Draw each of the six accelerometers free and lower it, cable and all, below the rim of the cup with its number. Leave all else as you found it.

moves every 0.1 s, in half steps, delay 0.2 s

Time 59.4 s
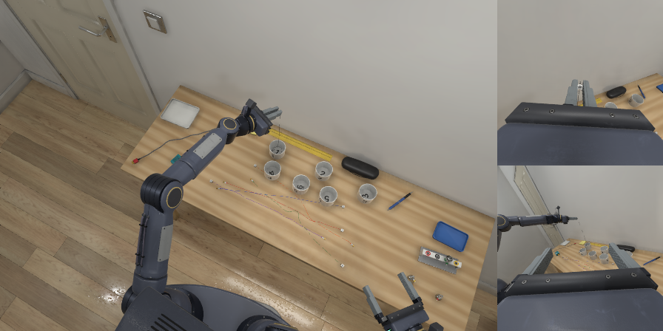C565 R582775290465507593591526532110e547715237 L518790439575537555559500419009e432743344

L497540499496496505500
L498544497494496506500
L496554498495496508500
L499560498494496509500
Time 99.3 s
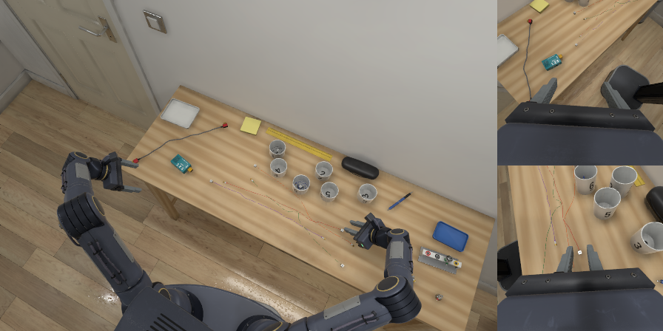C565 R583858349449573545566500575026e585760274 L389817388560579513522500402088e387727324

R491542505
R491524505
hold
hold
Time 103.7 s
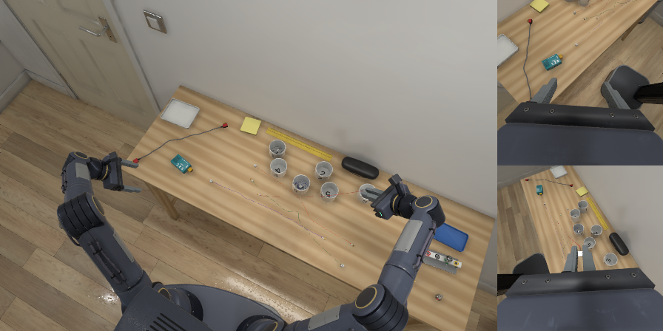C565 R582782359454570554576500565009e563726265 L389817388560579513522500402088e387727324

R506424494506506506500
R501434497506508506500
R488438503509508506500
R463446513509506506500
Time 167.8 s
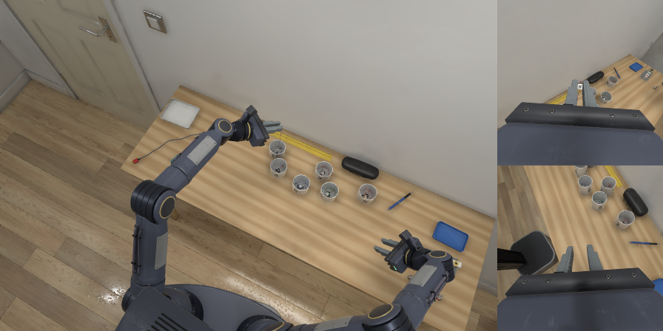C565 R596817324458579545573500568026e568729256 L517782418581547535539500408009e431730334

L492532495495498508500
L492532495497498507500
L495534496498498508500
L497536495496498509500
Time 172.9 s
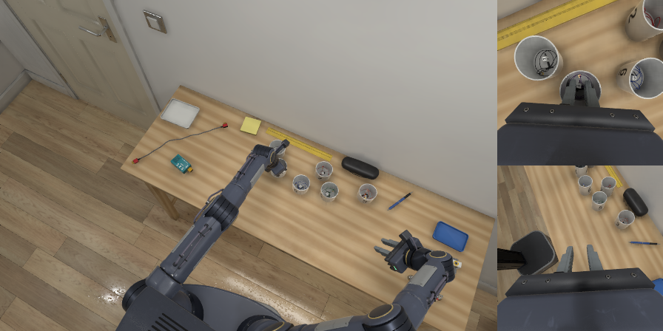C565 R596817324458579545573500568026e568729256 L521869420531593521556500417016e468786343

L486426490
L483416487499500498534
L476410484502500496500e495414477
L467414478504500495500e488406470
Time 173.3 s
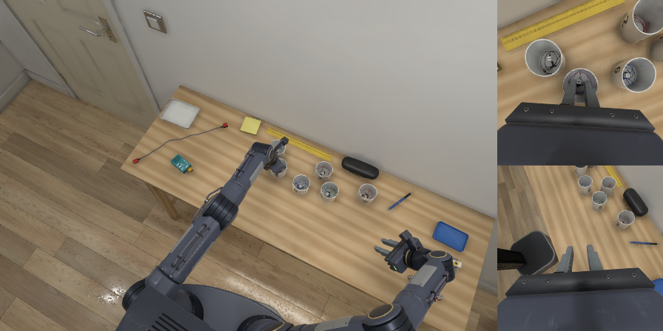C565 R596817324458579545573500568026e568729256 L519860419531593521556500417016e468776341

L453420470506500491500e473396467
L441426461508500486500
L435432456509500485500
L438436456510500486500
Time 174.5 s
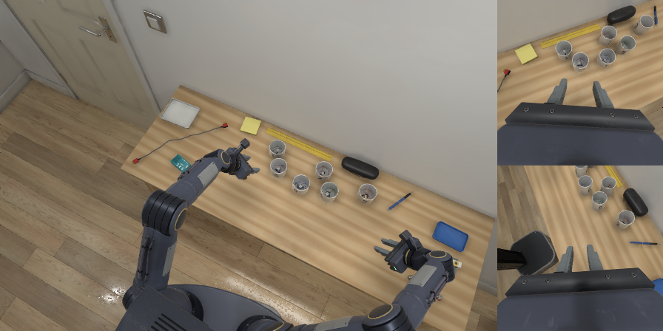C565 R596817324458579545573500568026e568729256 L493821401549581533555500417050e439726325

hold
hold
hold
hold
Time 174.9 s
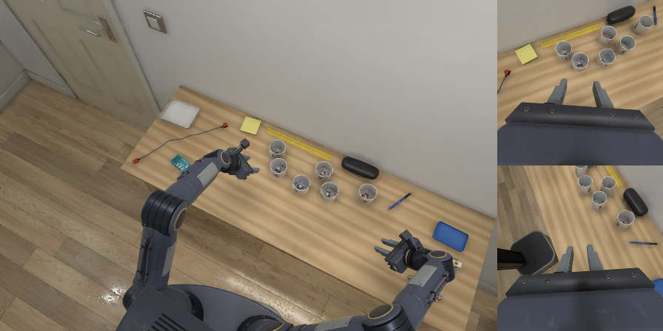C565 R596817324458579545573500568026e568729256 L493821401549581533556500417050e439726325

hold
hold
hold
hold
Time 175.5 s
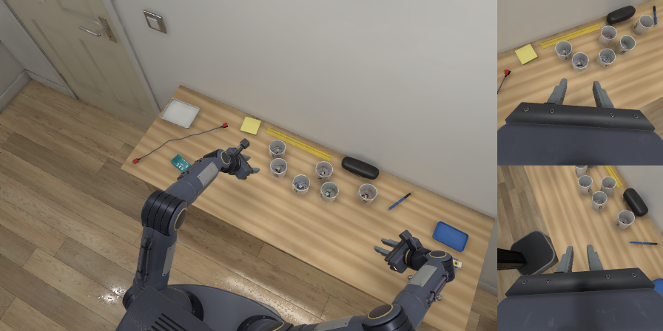C565 R596817324458579545573500568026e568729256 L493821401549581533556500417050e439726325

done
